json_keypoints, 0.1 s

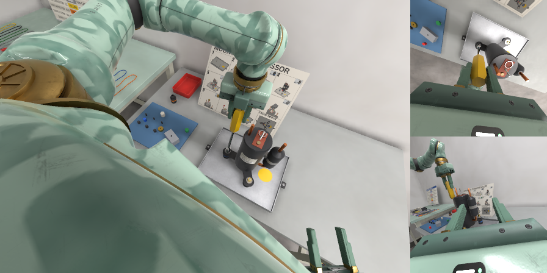R 293 -161 215, 68 69 25, 71 -70 1, 60. L 367 182 297, -1 0 -100, 39 -92 -1, 31. Base. Head 44 59. Camera 93 47 665, 37 36 -86, 69 -72 0
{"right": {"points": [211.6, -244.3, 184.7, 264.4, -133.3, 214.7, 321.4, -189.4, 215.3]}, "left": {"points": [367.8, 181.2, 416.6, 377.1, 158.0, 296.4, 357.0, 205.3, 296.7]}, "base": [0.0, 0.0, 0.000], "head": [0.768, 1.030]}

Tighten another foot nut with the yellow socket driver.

{"right": {"points": [211.7, -244.5, 184.6, 264.4, -133.5, 214.7, 321.5, -189.7, 215.2]}, "left": {"points": [368.5, 180.7, 416.0, 374.5, 158.0, 295.8, 361.1, 204.5, 296.1]}, "base": [0.3, 0.0, -0.001], "head": [0.766, 1.029]}
